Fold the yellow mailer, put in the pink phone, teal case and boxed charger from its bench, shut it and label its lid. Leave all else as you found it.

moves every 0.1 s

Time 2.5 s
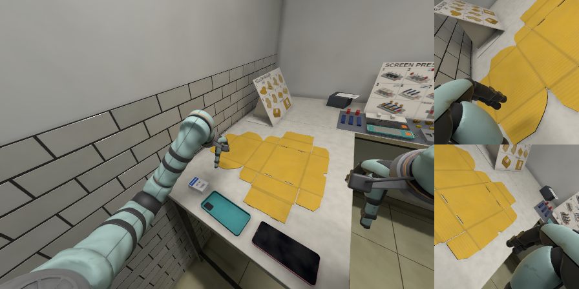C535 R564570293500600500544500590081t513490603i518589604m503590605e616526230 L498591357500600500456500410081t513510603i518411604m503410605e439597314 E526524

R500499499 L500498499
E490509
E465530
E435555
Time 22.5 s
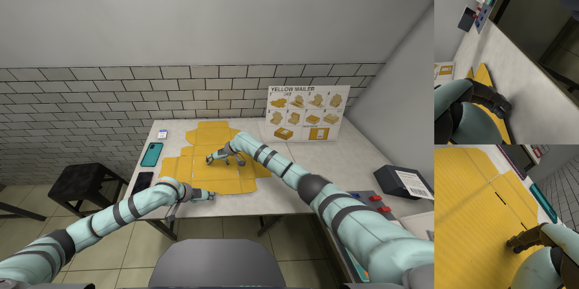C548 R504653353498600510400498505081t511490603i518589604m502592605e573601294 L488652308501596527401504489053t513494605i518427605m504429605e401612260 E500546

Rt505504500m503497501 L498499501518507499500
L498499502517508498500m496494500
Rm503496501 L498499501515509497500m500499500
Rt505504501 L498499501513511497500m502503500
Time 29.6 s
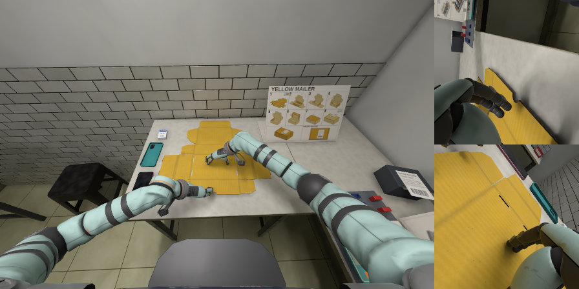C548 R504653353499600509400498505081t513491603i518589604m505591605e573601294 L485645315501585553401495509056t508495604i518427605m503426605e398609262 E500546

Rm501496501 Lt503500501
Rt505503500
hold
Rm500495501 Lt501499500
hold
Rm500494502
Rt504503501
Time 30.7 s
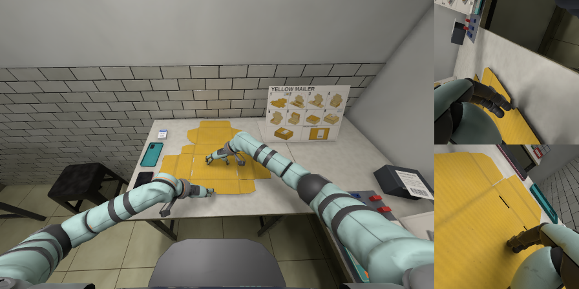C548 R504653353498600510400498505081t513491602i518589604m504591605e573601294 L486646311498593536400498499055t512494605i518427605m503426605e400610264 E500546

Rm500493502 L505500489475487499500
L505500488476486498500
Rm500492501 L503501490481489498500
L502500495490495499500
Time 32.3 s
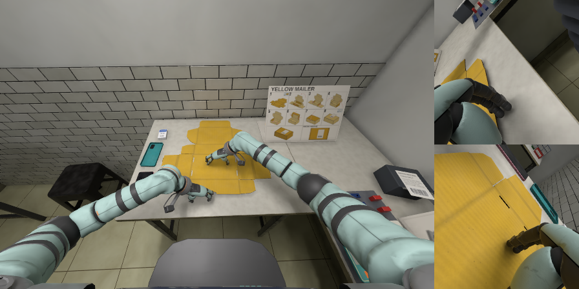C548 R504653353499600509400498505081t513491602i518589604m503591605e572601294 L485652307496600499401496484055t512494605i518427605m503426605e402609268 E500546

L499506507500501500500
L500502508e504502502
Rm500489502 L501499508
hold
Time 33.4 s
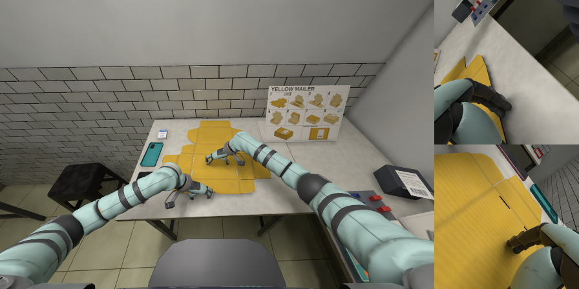C548 R504653353499600509400498505081t512491602i518589604m503590605e572601295 L485653310496600501401496486054t512494605i518427605m505428605e403609269 E500546

L500498504508501499500
Rm501488503 L499498503512503497500m497498500
L498499502515505496500
L498499501517505497500m496497500
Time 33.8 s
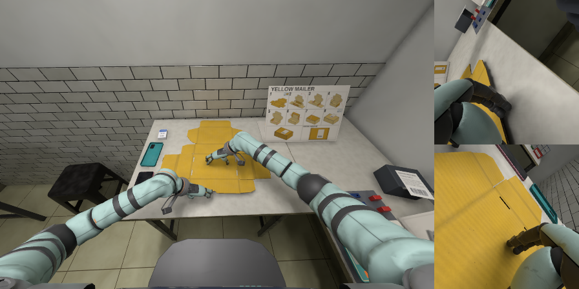C548 R503653353498600510400498505081t512491602i518589604m502590605e572601295 L485652311501598520400503492054t512494605i518427605m505428605e401611264 E500546

Rm502488502 L499499502518506498500
L499499502517507498500
L499499503517507497500
L499499503517507497500
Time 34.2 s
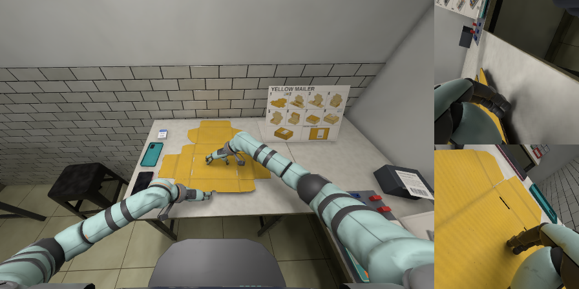C548 R503653353498600510400498505081t512491602i518589604m502590605e572601294 L484652312508590544400507504054t512494605i518427605m503427605e398612257 E500546

Rm503488502 L498499503515509497500
L498499503512511497500m497498500
L499496503508509503500
L500492503505504510500m498499500e504501506
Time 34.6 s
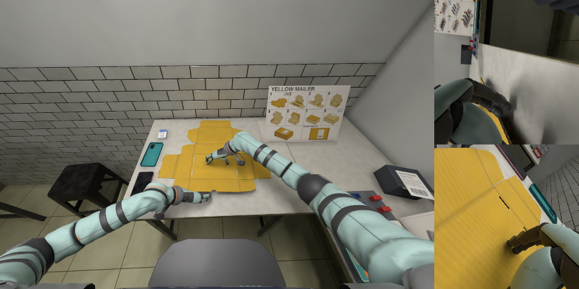C548 R504653353498600510400497505081t513490602i518589604m503590606e573601294 L483651312513582555402503519055t513494605i518427605m502425605e394609256 E500546

Rm502488501 L501485508501498510500m499500500
L501479514497495507500
L501483513497496504500m500501501
Lt497501500m499502501
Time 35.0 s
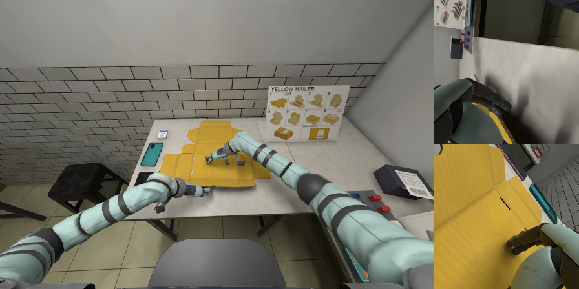C548 R503653353498600510400498506081t512491602i518589604m503588605e572601295 L483645316504584554401495515055t515494605i518427605m503425605e397609262 E500546

Rm503490502 Lt497501499
Rm503491502 L500499503t496501499m499503501
hold
L500498503500499500500t496502500
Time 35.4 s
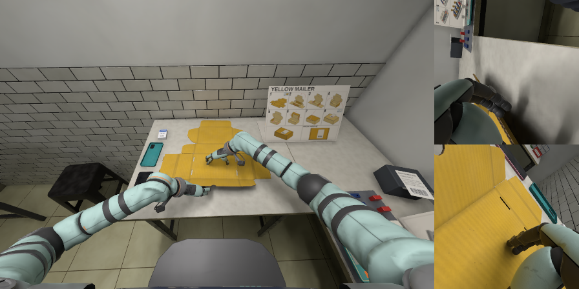C548 R503653353498600510400498506081t513491602i518589604m503588605e572601294 L483645316504584553401495515055t514494604i518427605m503426606e397608262 E500546

Rm503491502 Lt496502500m499503500
Rm503492502 Lt496502500
Lt496502500m500503499
hold
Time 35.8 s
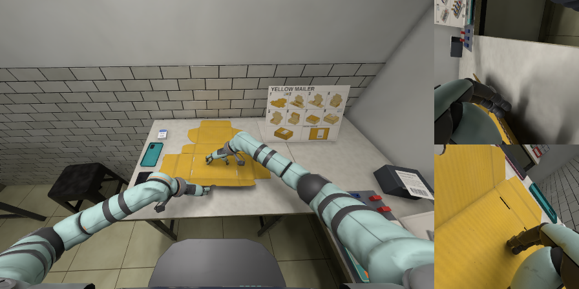C548 R503653353498600510400498506081t513491603i518589604m504589605e572601294 L483645316503584553401495514055t513494605i518427605m503427605e397608262 E500546

L500496506499499500500t496502500
Rm502492502 L499490517498500500500
L499485526496500501500
Rm502493502 L499486530495500501500
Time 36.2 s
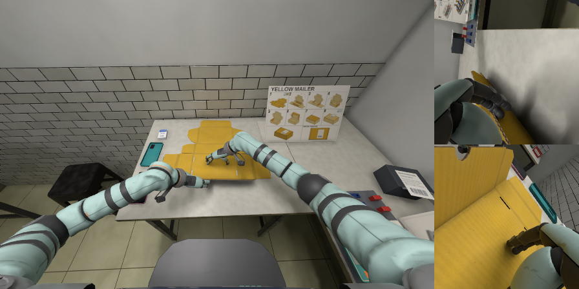C548 R504653353498600510400498506081t513491603i518589604m504589605e572601294 L483641324502587550401495514055t513495605i518427605m503428605e397605268 E500546

L500490532495499501500t496501499
L501496533495498501500t495501499m499500500
L501501532497498500500e513497518
L501505529499497500500
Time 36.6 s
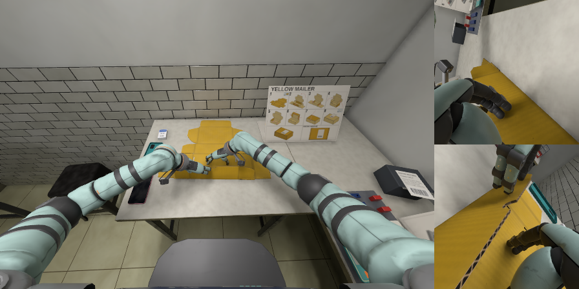C548 R503653353498600509400498506081t513491603i518589604m504589605e572601294 L483641337501590544401495512055t511495604i518427605m503428605e401601278 E500546

Rm502494502 L501508525500496500500m500499501
L500509519500496500500t501500500
L501507513t503499501
L500505508m498498501
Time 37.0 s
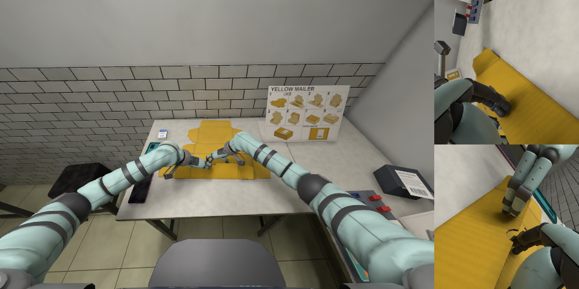C548 R504653354498599510400498506081t512492603i518589604m503589606e572601295 L483644343500590544400496509055t511495604i518427605m506429604e405602282 E500546

Rm503494501 Lt502499500m496497501
hold
L499500503498498501500t502500500m495497502
Rm504495501 L499491495494497501500m495497502
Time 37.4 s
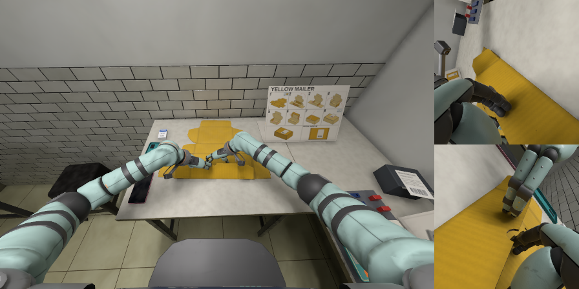C548 R504653353498600510400498506081t512491603i518589604m503589605e572601295 L483643342499591542400495508055t512495604i518427605m505427605e405602282 E500546

L500483487491496501500m496497502
L501482479488497501500m497498501
L501485473486498501500
L500489471487499501500
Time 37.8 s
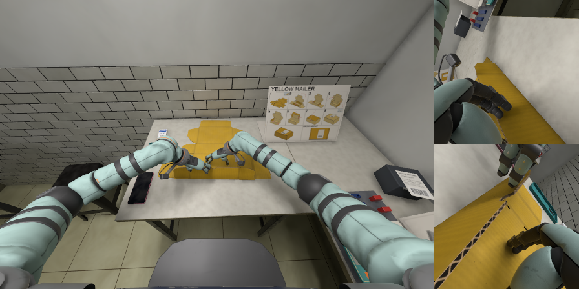C548 R503653353499600509400498506081t514491603i518589604m504589605e572601294 L483636331497597525400495505056t513495604i518427605m501425606e402597283 E500546

Rm502496502 L500493475489499501500m499500500
L500497486m500501499
hold
Lm501501499
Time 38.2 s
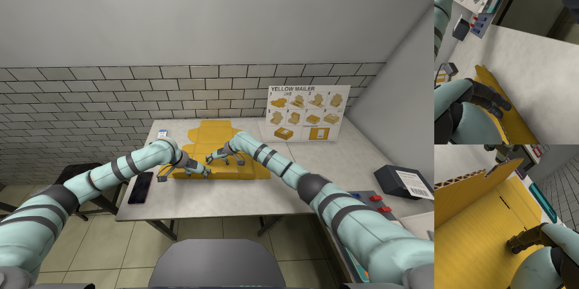C548 R503653353498600509400498506081t514491603i518589604m504589605e572601294 L483636326496598518400495505056t513495604i518427605m501426605e400595283 E500546

Lm501501500
Lm501501500
L498495502501498499500t500495500i500505500m502505500
Rm501497501 L492488509504493497500t500489500i500510500m501510500
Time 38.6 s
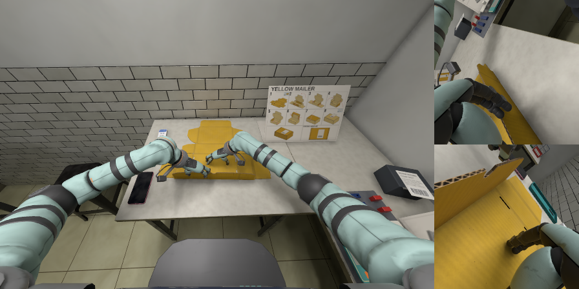C548 R503653353498600509400498506081t514492603i518589604m504589605e572601294 L482634327497598520400496502051t513493604i518430605m503429605e400595283 E500546

L486487516506487494500t500488500i500512500m501512500e489504485
L481494522509482491500t500489500i500512500m500512500
L477500525511479490500t500491500i500505500m500505500
L477502526512478490500t500497500i500505500m500505500
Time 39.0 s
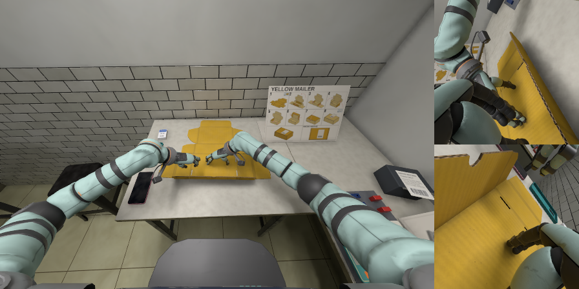C548 R504653353499600509400498506081t513492603i518589604m504589605e573601294 L473632338503595533404511475026t513480605i518442606m503441605e395598274 E500546

L478503527512478491500t500497500m500503500
L479505528512478492500t500495499i500506499m500504499
L480508529509477493500t500499500i500501500m500501500
Rm502498502 L482511532500474495500t500499500i500499500
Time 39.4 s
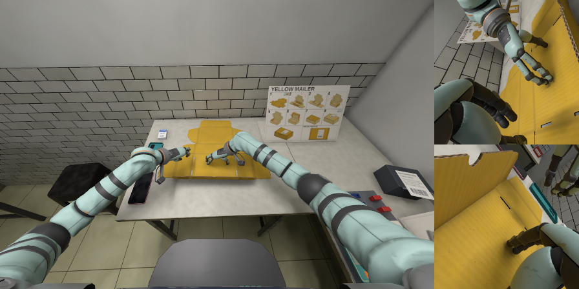C548 R504653353499600509400498506081t513492603i518589604m503589605e573601294 L464635351500589545420527447020t513477604i518446605m503444605e398608264 E500546

L485512531492475496500t500501500
L488510527489479496500e526511513
L489508524488481496500
L489509525487481496500
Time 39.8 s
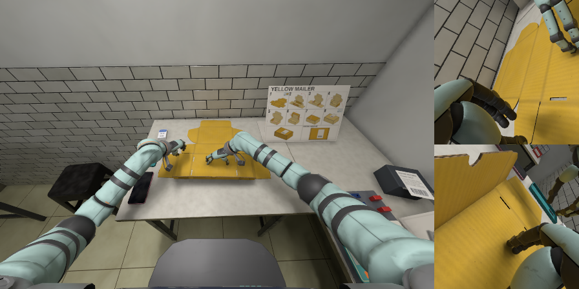C548 R504653353498600509400498506081t513492603i518589604m504589606e572601294 L457640362494596527443519420021t513478604i518444605m503443605e408612269 E500546

L488509527485480496500
L487510527484479496500
Rm501498501 L487510528484479496500
L487510528484479496500
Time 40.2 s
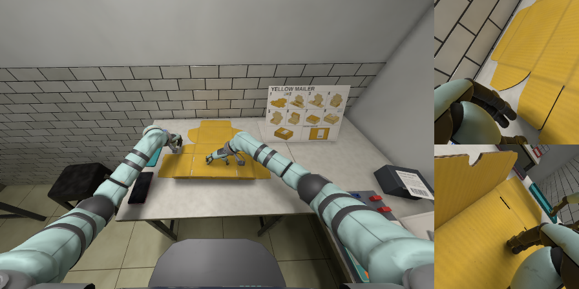C548 R504653353498600509400498506081t513492603i518589604m504589606e573601294 L451645374496600502471501404021t513478604i518444605m503443605e417609281 E500546

L490507522487483497500
L495503511494491498500
Rm501499501
hold
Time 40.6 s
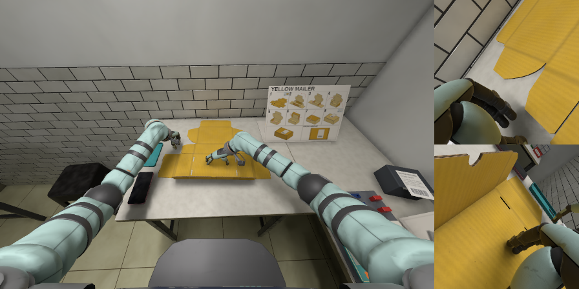C548 R504653353498600509400498506081t513492603i518589604m503589605e572601294 L449647377499600493483493402021t513478604i518444605m503443605e422605288 E500546

hold
hold
hold
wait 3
R502509498 L501508500
